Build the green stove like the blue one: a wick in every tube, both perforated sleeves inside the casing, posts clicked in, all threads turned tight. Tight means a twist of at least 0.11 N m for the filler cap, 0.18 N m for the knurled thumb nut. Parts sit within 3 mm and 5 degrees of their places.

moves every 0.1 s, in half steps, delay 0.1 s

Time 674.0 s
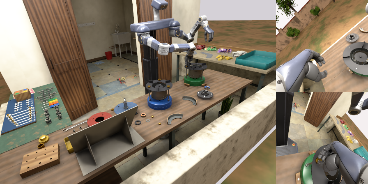C527 R620636653500600500535500594004t515535624i523554624m506556624r490541566l479539560e544574592 L680584682500600500453500588022t515472624i524435625m506435625r490459565l478461559e654587758

R497514497500570500500t500501500i501508503e478436480
R496514499500562500500m501503502e507398496 Le499500502
R496514499498556499500t500501500i502509503m500504502e522394510
R496516499500550500500i502510503e533404525
R496516499499544502500i502511503
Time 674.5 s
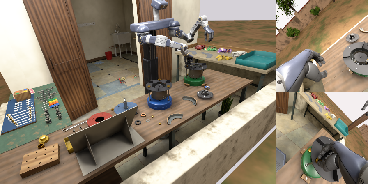C527 R620636653501600500582500558004t515535625i523553625m506556625r490541566l479539560e546550592 L680584682500600500453500588022t515472624i524435625m506435625r490459565l478461559e654587758

R494516498499542502500i502512503
R494516498501544502500t501502500i502513503m501505502
R494516500501556502500i503514503
R494516500499572502500i503514503e513572497
R496514501500584500500t501502499i503514503e532566513
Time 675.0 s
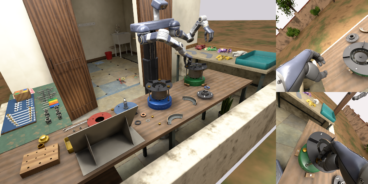C527 R620636652500600500599500516004t515536625i523554624m507557625r490541566l479539560e549553594 L680584682500600500453500588022t515472624i524435625m506435625r490459565l478461559e654587758

R497514503500592500500i503514504m500505503e552558528
R497514503502596501500i503514504e561552543
R498514501502596501500i503514504e566544555
R498514501502596501500e566540563
R495512503502596501500i499494498e559542565
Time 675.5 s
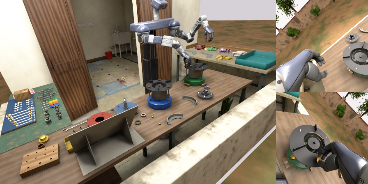C527 R620636652501600499577499436013t514535624i526568628m506556624r490541566l479539560e564564605 L681585682500600500453500588022t515472624i524435625m506435625r490459565l478461559e654587758

R495508505502574501500t502504500i498489498
R495498505502536501500i498491498
R495494503m500505504
R496496501501502498500t502503499i499498499
Rt500499500
